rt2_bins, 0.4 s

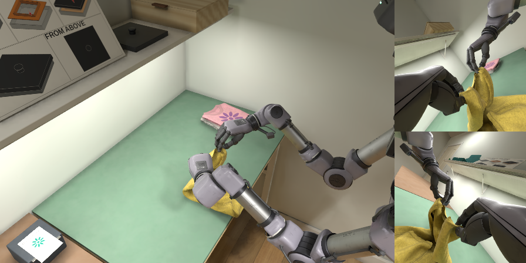R 604 -72 162, 35 42 -84, 53 65 55, 0, tips 15 46 121, 21 58 126, 5 56 125, -11 51 122, -29 52 109. L 604 63 161, 33 -42 -84, -53 66 -54, 0, tips 15 -45 121, 21 -58 125, 5 -55 124, -11 -52 122, -29 -53 109. Base. Camera 216 747 938, 41 -68 -61, -85 -52 1

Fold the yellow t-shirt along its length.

0 128 128 128 128 128 128 255 128 128 128 128 128 128 128 128 128 128 128 128 128 128 128 128 128 128 127 127 128 255 128 128 128 128 128 128 128 128 128 128 128 128 128 128 128 69 127 127
